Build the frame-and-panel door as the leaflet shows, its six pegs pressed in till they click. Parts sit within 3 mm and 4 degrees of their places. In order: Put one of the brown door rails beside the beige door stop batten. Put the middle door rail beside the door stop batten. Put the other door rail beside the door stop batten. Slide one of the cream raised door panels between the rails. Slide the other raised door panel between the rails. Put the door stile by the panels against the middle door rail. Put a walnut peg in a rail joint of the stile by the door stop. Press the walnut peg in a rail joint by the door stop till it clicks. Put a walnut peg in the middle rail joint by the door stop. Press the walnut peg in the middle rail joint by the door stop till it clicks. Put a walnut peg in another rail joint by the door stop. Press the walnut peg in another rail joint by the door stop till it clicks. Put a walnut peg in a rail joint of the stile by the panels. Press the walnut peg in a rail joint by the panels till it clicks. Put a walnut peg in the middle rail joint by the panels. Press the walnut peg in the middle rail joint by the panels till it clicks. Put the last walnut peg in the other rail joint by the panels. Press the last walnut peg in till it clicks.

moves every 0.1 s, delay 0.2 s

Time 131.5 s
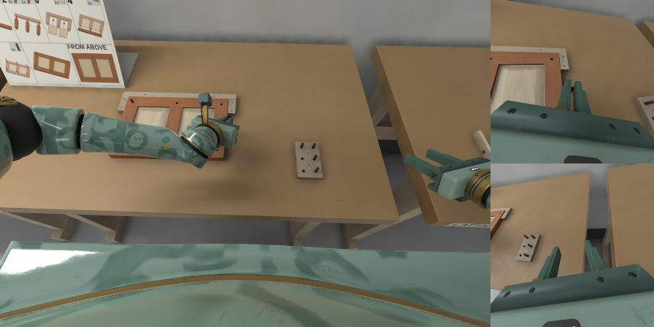C562 R597618317480557579597500524046e629557210 L478635358523557579596500472007e403569297

L449501520500490501500
L449501520500490501500e483491494
L450501520500490500500e485491495
L453502518500491500500e487493495
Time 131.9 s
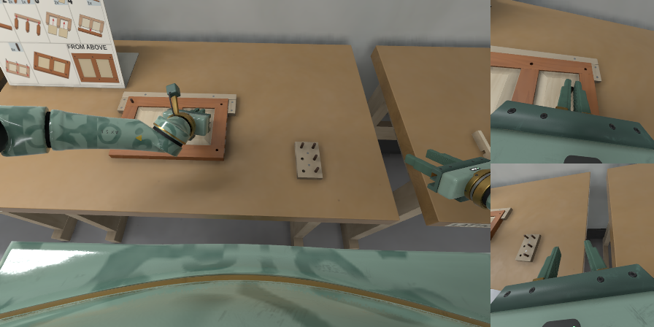C562 R597618317480557579597500524046e629557210 L457636366511558581599501486007e395566294

L459501515500493500500
L475500509500496500500
hold
L500500500
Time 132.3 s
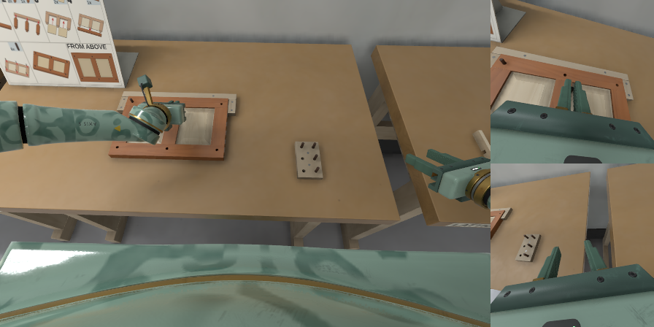C562 R597617317480558579597500524046e629557210 L439636373502557582600500498007e390563292

hold
hold
hold
hold
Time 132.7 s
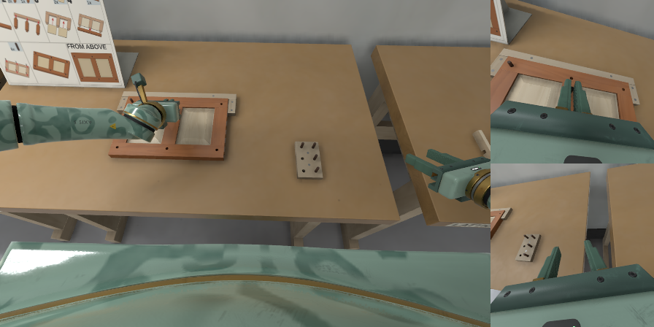C562 R597617317480558579597500524046e629557210 L438636373501557582600500498007e391563292

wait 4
L501502511
L502505521
L502506526
L501505523
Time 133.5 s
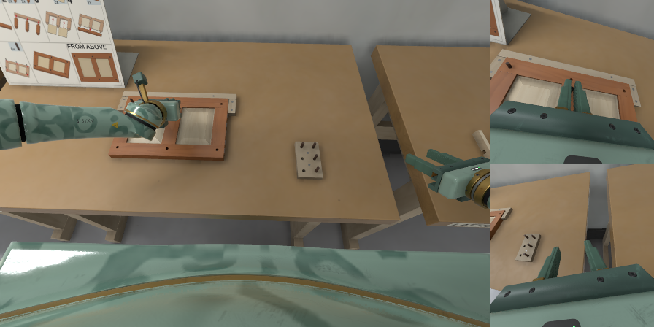C562 R597617317480557579597500524046e629557210 L439637378501557582600500498007e394564294

L500504517
L499504511
L500504505
L500504501
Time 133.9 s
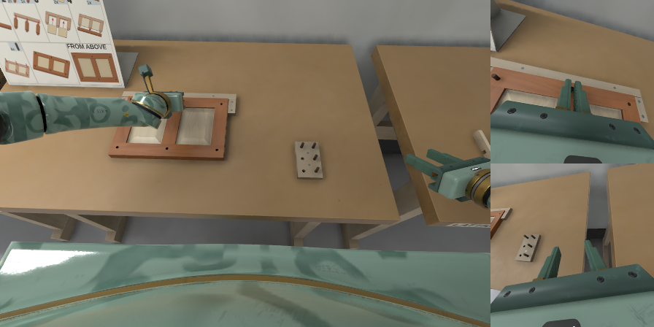C562 R597617317480558579597500524046e629557210 L439639385501557582600500498007e399565297

L500504499
L500503499
L500503500
L500504500
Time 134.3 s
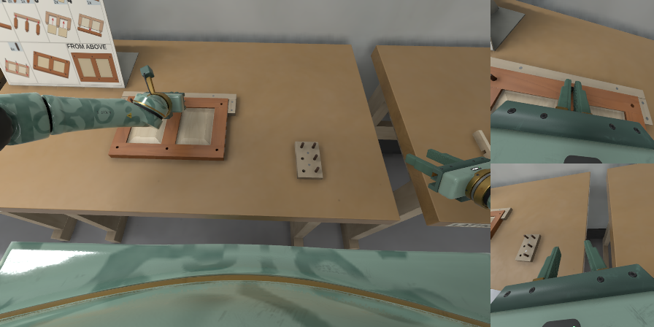C562 R597617317480558579597500524046e629557210 L439641385502558582600500498007e400566297

hold
hold
hold
hold
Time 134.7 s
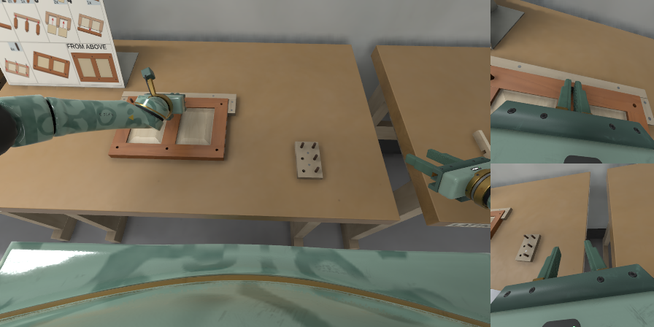C562 R597618317480558579597500524046e629557210 L439642385502557582600500498007e401567297

hold
hold
L499499499
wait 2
L500503499
L500507499
L500508499
L500505499500500500510
hold
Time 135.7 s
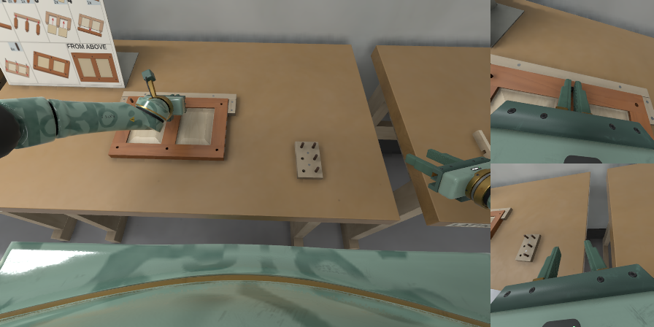C562 R597617317480558579597500524046e629557210 L439644385501557582600500498007e401568296

hold
hold
L500499500
L500494499
L500490499
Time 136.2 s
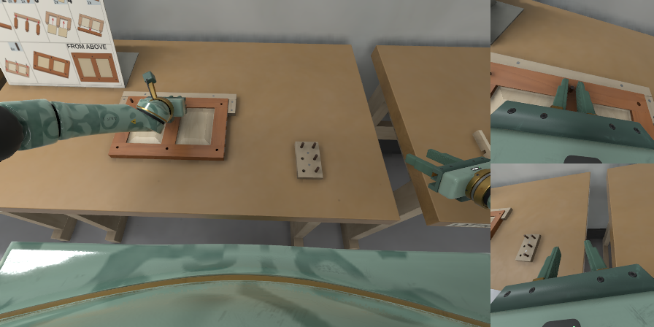C562 R597617317480558579597500524046e629557210 L439645385501557582600500498017e402569296

L500489498
L499491498
L499494498
hold
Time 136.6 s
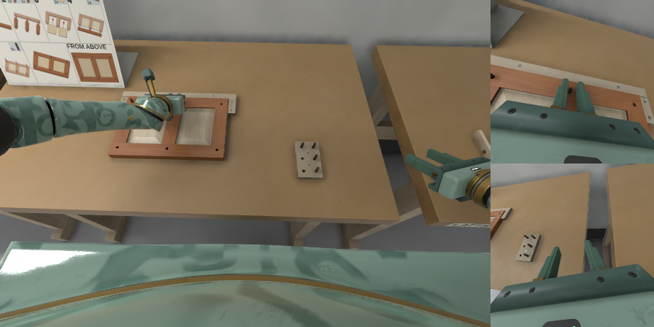C562 R597617317480557579597500524046e629557210 L439641385501557582600500498017e399566296

hold
L500500500500500500483
hold
L500500500
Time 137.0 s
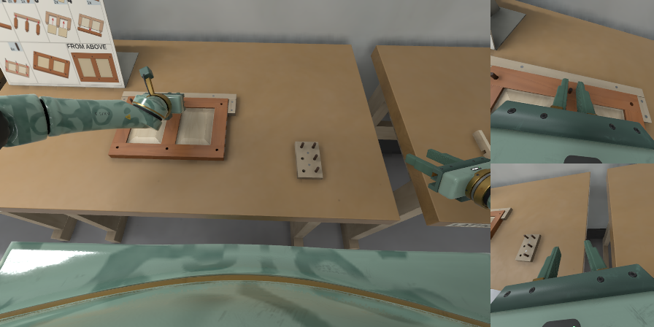C562 R597617317480557579597500524046e629557210 L439640384501557582600500498017e399566296

hold
hold
L500503500
L500506500
L500509499
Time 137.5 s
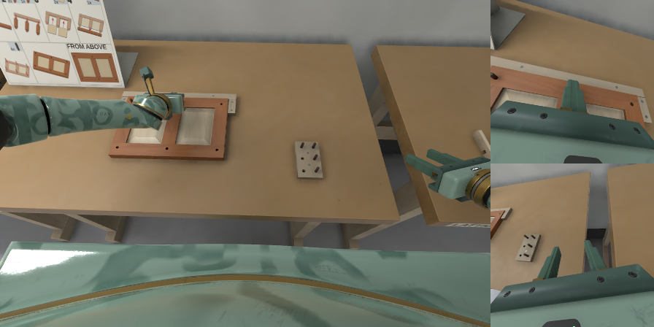C562 R597617317480558579597500524046e629557210 L439641385501557582600500498000e399566296

L500510497
L500513496
L499514497
L499515498
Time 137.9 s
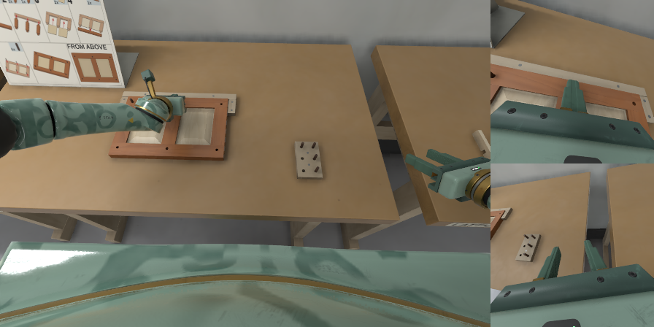C562 R597618317480557579597500524046e629557211 L439642385501556583600500498000e400568296

L498513498
L498505499
L498496500
L499494501
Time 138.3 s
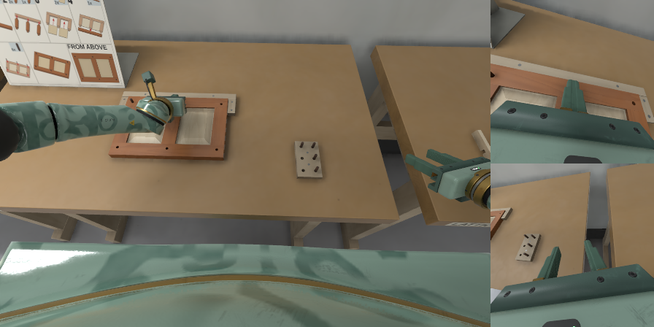C562 R597618317480557579597500524046e629557211 L439642385501555583600500498000e400568296

hold
hold
hold
hold
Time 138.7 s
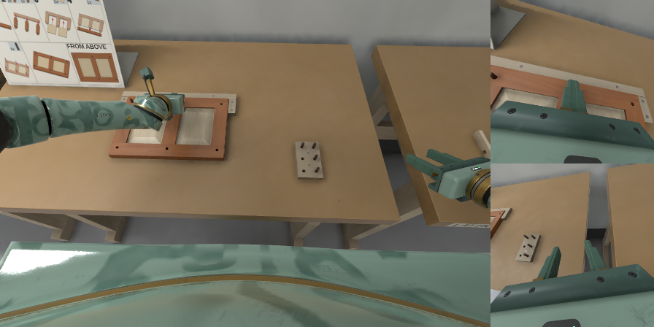C562 R597617317480557579597500524046e629557210 L439641384501557582600500498000e399566296

hold
L500500501
hold
hold
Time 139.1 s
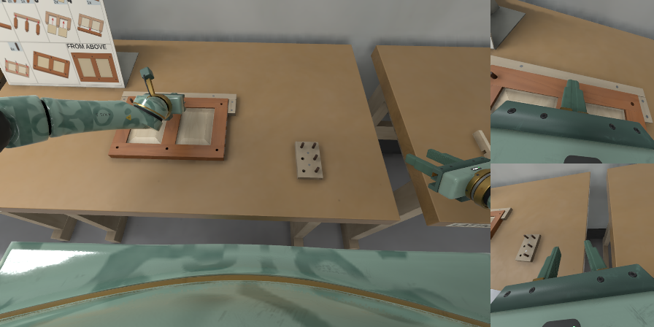C562 R597617317480558579597500524046e629557210 L439641385501557582600500498000e399566296

hold
L503488498e497490503
L508478496500501500500
L517479493500503500500
L527487488500505500524
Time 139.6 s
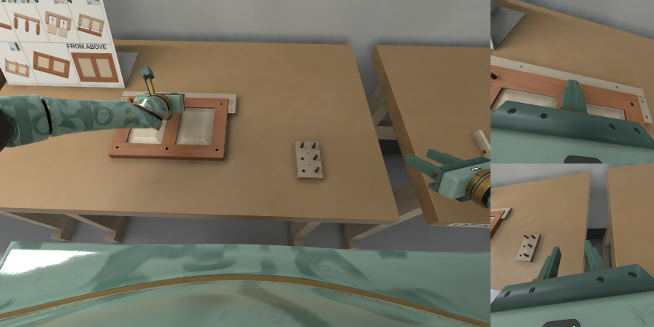C562 R597617317480558579597500524046e629557210 L440638384502557582600500498000e398563297

L538494484500507500500
L546498481500508500500
L549501479500508500500
L550502478500509500500
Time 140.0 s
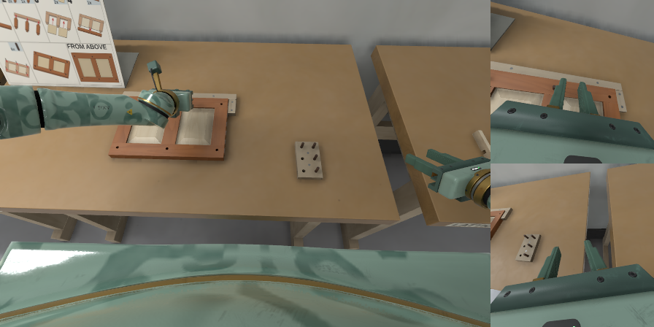C562 R597618317480557579597500524046e629557210 L452633379508557581600500490024e400563298

L550502478500509500500
L549502478501509500500
L549502478500509500500e523506506
L549502478500509500500e525505507
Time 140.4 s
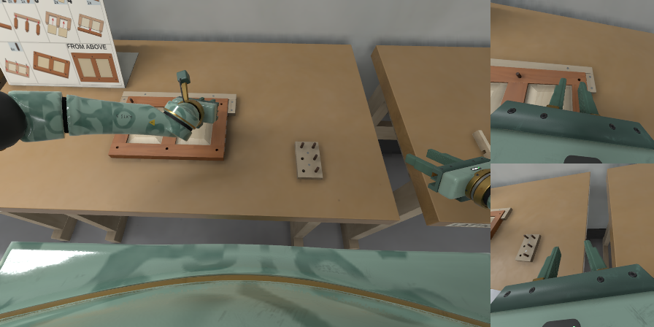C562 R597618317480558579597500524046e629557210 L473634370518557580597500478024e408567300

L549501479500509500500
L550502478500509500500
L550501478500509499500
L550502478500509499500
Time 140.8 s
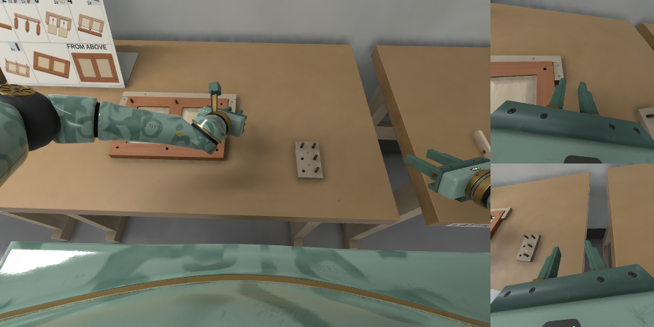C562 R597618317480558579597500524046e629557210 L494635361528557577594501465024e419570303

L549502478500509500500
L550501478500509500500
L549501478500509500500
L548502478500509500500e535502498
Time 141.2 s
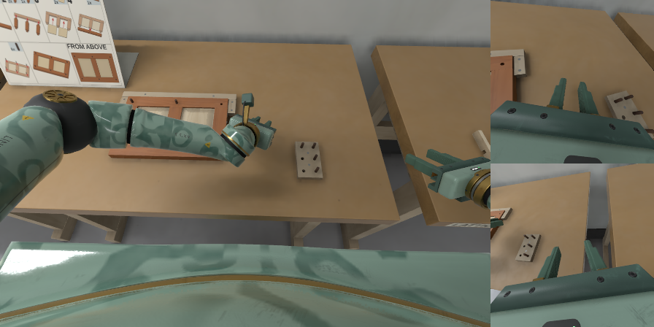C562 R597618317480558579597500524046e629557210 L515636353538557573589500454024e432573303

L543502480500508500500e533501498
L536500484500506499500
L523500489500504499500
L511500494500502500500
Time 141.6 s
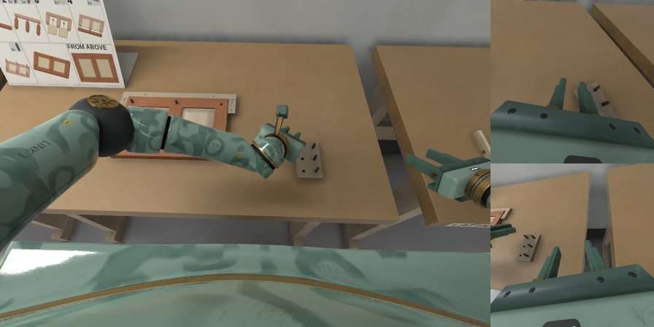C562 R597618317480557579597500524046e629557210 L534637344546557568583501444024e445574302

hold
hold
hold
L503507501
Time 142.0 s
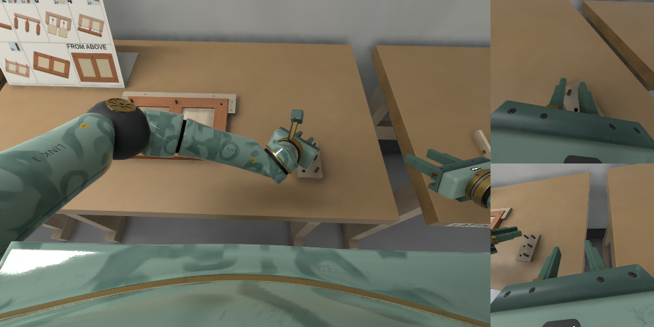C562 R597618317480558579597500524046e629557210 L539637342548557567581500442024e447574302

L506516502
L506519502
L503516501
L500509500
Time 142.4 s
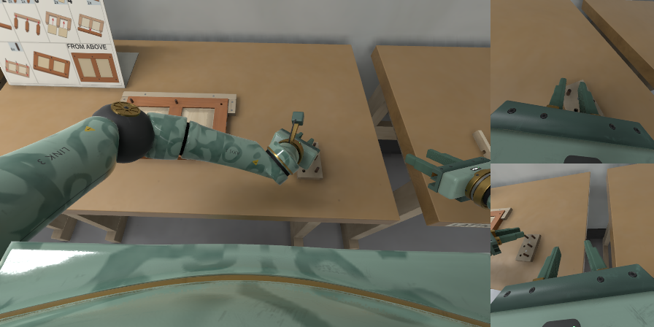C562 R597618317480558579597500524046e629557210 L540641343548557567581500442024e451577299

hold
L500500500
L500500500500500500476
hold
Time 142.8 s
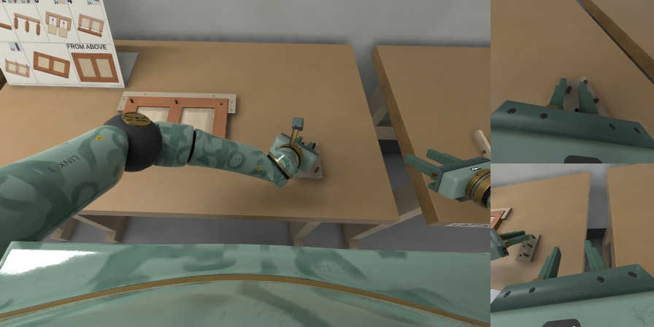C562 R597618317480558579597500524046e629557210 L541645343548557567581500442024e452578298

hold
hold
hold
hold
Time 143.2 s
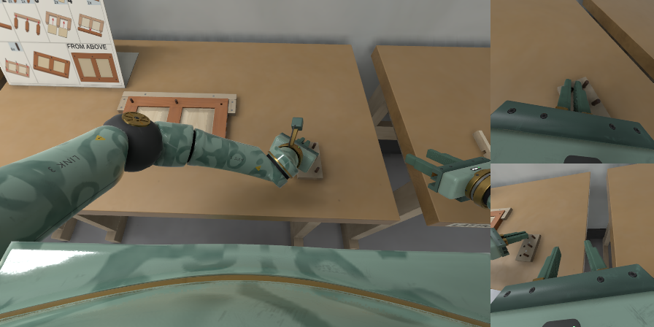C562 R597618317480558579597500524046e629557210 L540645343547557567581501442007e452578298

L501490498
L501481498
L500475499
L495476502
L484481508500497500500
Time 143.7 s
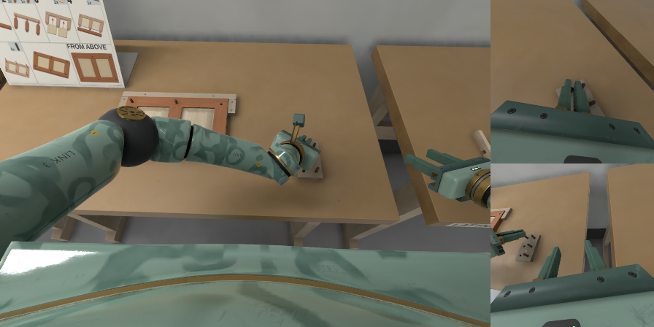C562 R597618317480557579597500524046e629557210 L540639343548557567581500442007e449575301

L471488514500495500500
L460496518500493500500
L454500521500492500500e468495504
L451502522500491500500e468495502
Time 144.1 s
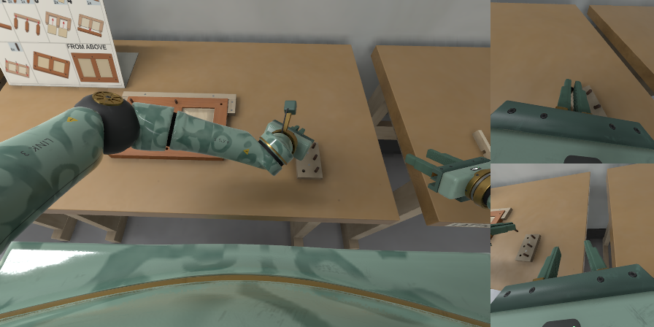C562 R597618317480557579597500524046e629557210 L530633348544557569585500447007e440572303

L450503523500491500500e468496500
L451503522500491500500e469497499
L451502522500491500500e471496498
L451502523501491500500e472495497
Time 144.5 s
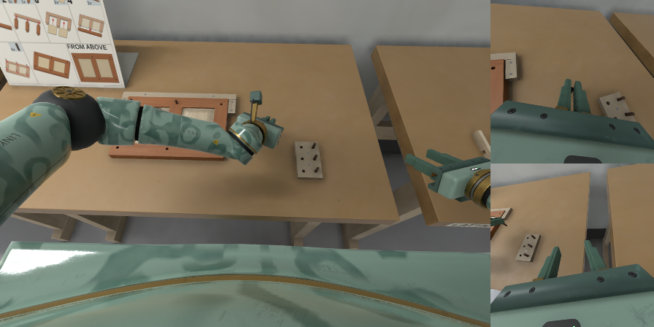C562 R597618317480557579597500524046e629557210 L509635357535557574591500458007e427571304

L450502523501491500500
L450503522500491500500
L452502522500492500500
L457502520500492500500
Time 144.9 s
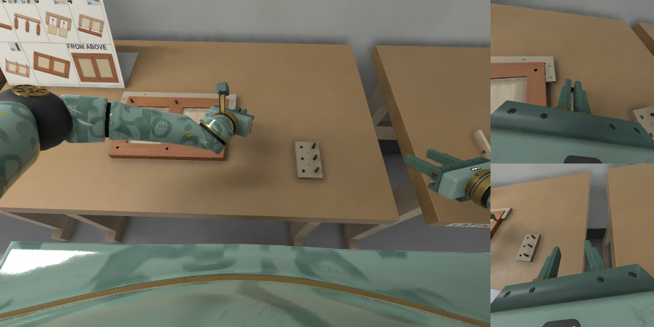C562 R597618317480557579597500524046e629557210 L489636366525557578595500470007e416569302

L463501516500493500500
L478500509
hold
hold
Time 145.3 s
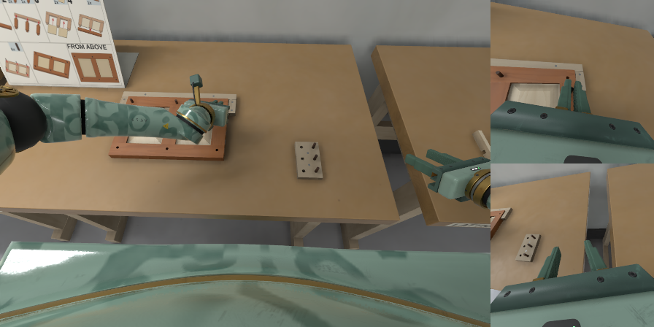C562 R597618317480558579597500524046e629557210 L474636373518557580598500478007e409567301

L501500500
hold
hold
hold
